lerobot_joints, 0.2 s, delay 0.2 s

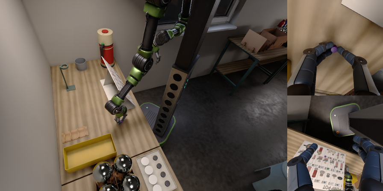R joints -86 -31 129 -41 -97 -94, 163 -45 297, 0 0 -100, -100 9 0, 92, tips 0 -55 146, 12 54 147, -12 54 147. L joints 78 1 52 -3 -93 -3, 120 442 19, 0 1 -100, -27 -96 0, 10, tips 0 13 147, 12 -12 147, -12 -15 147. Torso joints 831. Base. Camera -263 962 1041, 27 -61 -74, -85 -51 11
{"right_j1.pos": -86.5, "right_j2.pos": -31.2, "right_j3.pos": 128.9, "right_j4.pos": -40.5, "right_j5.pos": -96.8, "right_j6.pos": -93.9, "right_grip.pos": 73, "right_thumb_x.pos": 0.0, "right_thumb_y.pos": -55.2, "right_thumb_z.pos": 145.6, "right_index_x.pos": 11.5, "right_index_y.pos": 53.6, "right_index_z.pos": 146.7, "right_middle_x.pos": -11.5, "right_middle_y.pos": 53.6, "right_middle_z.pos": 146.7, "left_j1.pos": 78.3, "left_j2.pos": 0.8, "left_j3.pos": 52.3, "left_j4.pos": -2.7, "left_j5.pos": -92.8, "left_j6.pos": -2.9, "left_grip.pos": 8, "left_thumb_x.pos": 0.0, "left_thumb_y.pos": 13.3, "left_thumb_z.pos": 146.6, "left_index_x.pos": 11.5, "left_index_y.pos": -12.4, "left_index_z.pos": 147.5, "left_middle_x.pos": -11.5, "left_middle_y.pos": -14.6, "left_middle_z.pos": 147.4, "t1.pos": 830.6, "forward.pos": 0.0, "left.pos": 0.0, "turn_left.pos": 0.0}

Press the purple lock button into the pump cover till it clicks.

{"right_j1.pos": -86.5, "right_j2.pos": -31.2, "right_j3.pos": 128.9, "right_j4.pos": -40.5, "right_j5.pos": -96.8, "right_j6.pos": -93.9, "right_grip.pos": 73, "right_thumb_x.pos": 0.0, "right_thumb_y.pos": -55.4, "right_thumb_z.pos": 145.5, "right_index_x.pos": 11.5, "right_index_y.pos": 53.6, "right_index_z.pos": 146.4, "right_middle_x.pos": -11.5, "right_middle_y.pos": 53.9, "right_middle_z.pos": 146.7, "left_j1.pos": 78.3, "left_j2.pos": -0.3, "left_j3.pos": 55.2, "left_j4.pos": -2.6, "left_j5.pos": -94.6, "left_j6.pos": -2.9, "left_grip.pos": 0, "left_thumb_x.pos": 0.0, "left_thumb_y.pos": 4.9, "left_thumb_z.pos": 142.6, "left_index_x.pos": 11.5, "left_index_y.pos": -7.3, "left_index_z.pos": 144.6, "left_middle_x.pos": -11.5, "left_middle_y.pos": -8.2, "left_middle_z.pos": 144.4, "t1.pos": 830.6, "forward.pos": -0.1, "left.pos": 0.0, "turn_left.pos": 0.0}
